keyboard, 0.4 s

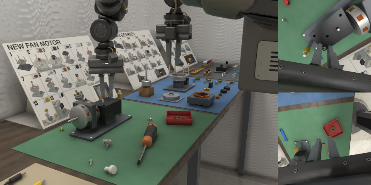R 114 149 943, 0 100 0, 92 0 -40, 18. L -109 251 904, 0 100 0, -99 0 -16, 15. Base. Camera 345, 0 26 96, 100 1 0

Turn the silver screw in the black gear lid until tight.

L> q47
